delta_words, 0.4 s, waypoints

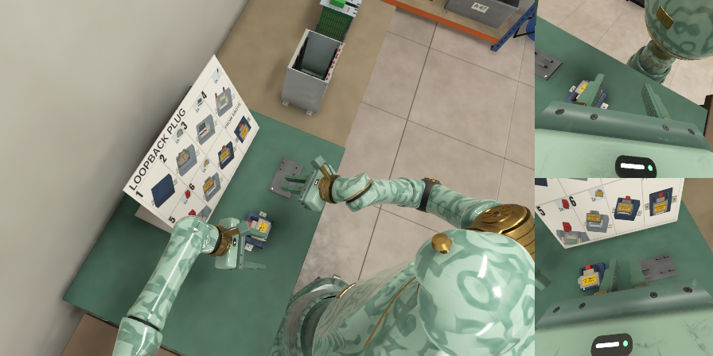R 137 932 361, -68 66 33, 44 -1 90, 19. L 66 938 182, 75 66 -2, -5 3 -100, 66. Base. Camera 1075, 8 93 37, 100 -9 0

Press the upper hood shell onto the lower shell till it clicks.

R away 1 L left 1 up 5 near 14 ccw 1 tipright 1 B500500500
